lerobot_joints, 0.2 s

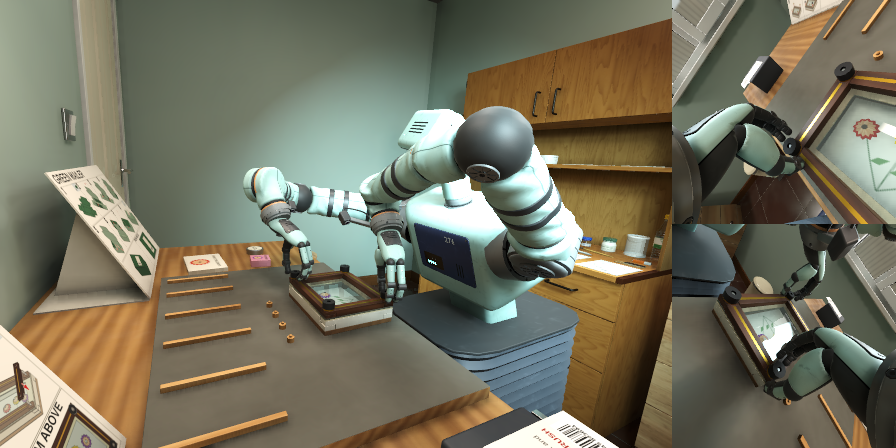R joints 106 54 -62 92 -84 91 103, 531 -42 895, 0 0 -100, -36 93 0, 34, tips 12 16 104, 20 63 105, 5 62 106. L joints 142 49 -94 126 -115 136 -53, 403 115 895, 0 1 -100, -20 -98 -1, 35, tips 13 -15 105, 20 -63 106, 6 -62 105. Torso joints 85. Base. Camera 749 594 1131, -43 -88 -19, -90 43 5
{"right_j1.pos": 105.5, "right_j2.pos": 54.0, "right_j3.pos": -61.9, "right_j4.pos": 91.7, "right_j5.pos": -84.5, "right_j6.pos": 91.1, "right_j7.pos": 103.3, "right_grip.pos": 43, "right_thumb_x.pos": 12.2, "right_thumb_y.pos": 15.8, "right_thumb_z.pos": 104.3, "right_index_x.pos": 20.2, "right_index_y.pos": 63.0, "right_index_z.pos": 104.9, "right_middle_x.pos": 4.9, "right_middle_y.pos": 62.4, "right_middle_z.pos": 105.6, "left_j1.pos": 141.7, "left_j2.pos": 48.6, "left_j3.pos": -93.5, "left_j4.pos": 126.3, "left_j5.pos": -115.4, "left_j6.pos": 135.6, "left_j7.pos": -52.6, "left_grip.pos": 43, "left_thumb_x.pos": 12.7, "left_thumb_y.pos": -15.4, "left_thumb_z.pos": 104.8, "left_index_x.pos": 19.9, "left_index_y.pos": -62.9, "left_index_z.pos": 105.6, "left_middle_x.pos": 5.6, "left_middle_y.pos": -62.3, "left_middle_z.pos": 105.0, "t1.pos": 84.6, "forward.pos": 0.0, "left.pos": 0.0, "turn_left.pos": 0.0}

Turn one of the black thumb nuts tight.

{"right_j1.pos": 105.6, "right_j2.pos": 53.9, "right_j3.pos": -61.8, "right_j4.pos": 92.0, "right_j5.pos": -84.5, "right_j6.pos": 90.9, "right_j7.pos": 103.7, "right_grip.pos": 43, "right_thumb_x.pos": 12.4, "right_thumb_y.pos": 15.7, "right_thumb_z.pos": 104.3, "right_index_x.pos": 20.4, "right_index_y.pos": 62.4, "right_index_z.pos": 104.9, "right_middle_x.pos": 4.9, "right_middle_y.pos": 62.5, "right_middle_z.pos": 105.6, "left_j1.pos": 141.6, "left_j2.pos": 48.8, "left_j3.pos": -93.5, "left_j4.pos": 126.6, "left_j5.pos": -115.4, "left_j6.pos": 135.6, "left_j7.pos": -52.5, "left_grip.pos": 43, "left_thumb_x.pos": 12.9, "left_thumb_y.pos": -15.6, "left_thumb_z.pos": 104.8, "left_index_x.pos": 19.9, "left_index_y.pos": -62.9, "left_index_z.pos": 105.6, "left_middle_x.pos": 5.6, "left_middle_y.pos": -62.4, "left_middle_z.pos": 104.9, "t1.pos": 84.6, "forward.pos": 0.0, "left.pos": 0.1, "turn_left.pos": 0.0}
